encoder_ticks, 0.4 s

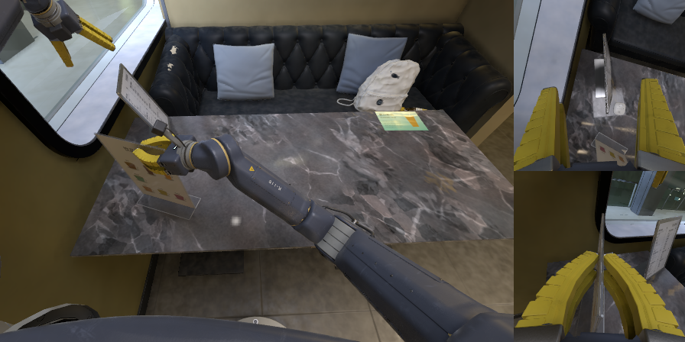R joints 40 -6 -60 99 -152 53 -21, 471 360 294, 17 95 -25, 98 -17 4, 3. L joints 84 52 -59 52 -140 96 -2, 775 631 398, 47 4 -88, 47 -86 21, 110. Camera 96 10 729, 63 8 -77, 13 -99 0
2508,1975,1363,3177,320,2654,1810,3,3004,2636,1382,2643,456,3140,2029,110

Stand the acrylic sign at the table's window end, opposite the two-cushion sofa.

2509,1947,1355,3151,308,2649,1812,0,3004,2637,1382,2643,456,3139,2029,110
